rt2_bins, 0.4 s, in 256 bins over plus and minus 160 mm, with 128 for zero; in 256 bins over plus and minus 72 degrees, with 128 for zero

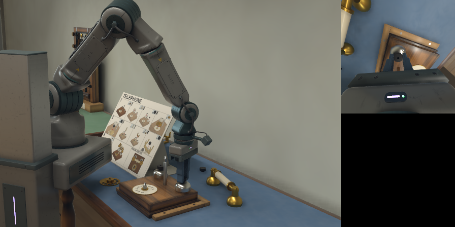R 105 -423 92, 0 0 -100, -98 22 0, 23. Base. Camera -1119 -805 606, 92 32 -23, 34 -94 2

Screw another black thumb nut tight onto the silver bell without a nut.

0 128 128 128 128 128 44 224 128 128 128
